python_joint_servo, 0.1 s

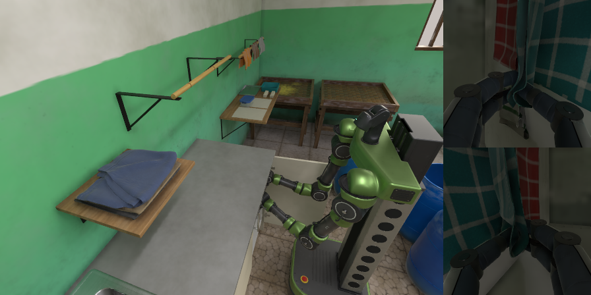R joints 1 3 101 5 -84 -5, 638 -200 600, 86 11 -50, 50 -1 86, 0, tips 0 -7 145, 12 6 147, -12 5 147. L joints -29 12 89 -5 -82 23, 638 -35 600, 86 -13 -50, -50 1 -86, 0, tips 0 6 145, 12 -6 147, -12 -6 147. Torso joints 358. Base. Camera 339 994 1838, 30 -77 -56, -94 -33 -5
right.servo_j([0.011, 0.058, 1.757, 0.095, -1.473, -0.089])
right.gripper.move(0.000)
right.move_thumb(0.000, -0.007, 0.145)
right.move_index(0.012, 0.006, 0.147)
right.move_middle(-0.012, 0.005, 0.147)
left.servo_j([-0.514, 0.218, 1.556, -0.082, -1.428, 0.403])
left.gripper.move(0.000)
left.move_thumb(0.000, 0.006, 0.145)
left.move_index(0.012, -0.006, 0.147)
left.move_middle(-0.012, -0.006, 0.147)
torso.move(0.358)
base.move(0.000, 0.000, 0.000)

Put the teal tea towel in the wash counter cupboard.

right.servo_j([0.010, 0.048, 1.767, 0.092, -1.518, -0.084])
right.move_thumb(0.000, 0.017, 0.131)
right.move_index(0.012, -0.013, 0.137)
right.move_middle(-0.012, -0.015, 0.136)
left.servo_j([-0.515, 0.207, 1.569, -0.059, -1.468, 0.406])
left.move_thumb(0.000, -0.016, 0.132)
left.move_index(0.012, 0.015, 0.136)
left.move_middle(-0.012, 0.013, 0.137)
